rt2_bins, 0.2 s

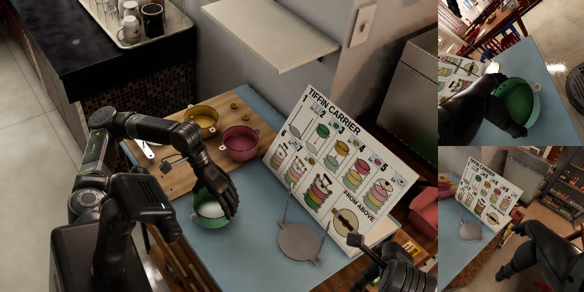R 586 -227 256, -11 27 -96, 92 39 0, 96, tips 15 -12 123, 21 106 124, 4 106 125, -13 107 122, -28 104 102. L 417 190 63, -1 0 -100, -41 91 0, 96, tips 16 14 121, 22 -115 118, 3 -113 123, -13 -108 121, -28 -105 102. Base. Camera 111 -484 1088, 30 62 -73, 90 -43 1

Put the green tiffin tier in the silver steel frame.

0 128 128 128 128 128 128 0 128 128 128 128 128 128 128 128 128 128 128 128 128 128 128 131 125 159 128 128 153 0 128 128 128 128 128 128 128 128 128 128 128 128 128 128 128 128 128 128
